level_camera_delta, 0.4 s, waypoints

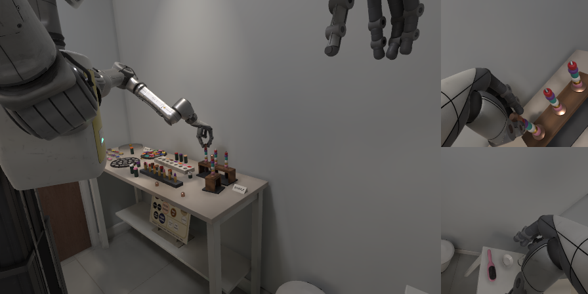R 199 -40 360, 0 100 0, 91 0 42, 104, tips 9 -10 133, 25 112 135, 7 113 135, -11 113 131. L -89 326 1196, 0 100 0, -83 0 -55, 11, tips 17 -38 133, 25 -64 135, 6 -67 135, -11 -46 60. Base. Camera 1298, -1 27 96, 100 2 0

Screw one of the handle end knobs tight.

R501500500 L502500498500402500507t499503500i500496500m500496499r500501501 B500500500
